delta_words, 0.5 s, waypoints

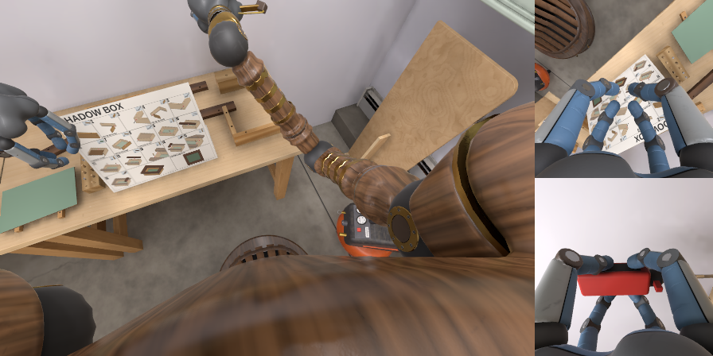R -156 273 706, -27 1 96, -71 67 -21, 46, tips 0 -36 177, 30 -9 175, -10 29 173, -34 7 175. L -501 415 261, 0 100 0, -90 -1 -44, 27, tips 0 23 179, 23 0 179, 0 -23 178, -24 0 179. Base. Camera 743, 0 91 42, 100 0 0

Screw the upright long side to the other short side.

R up 1 tipaway 0 close 15t501529485i463511474m507462473r538488475 L right 0 tipaway 0 open 1t500500500i500500500m500499500r500500500 B500500648
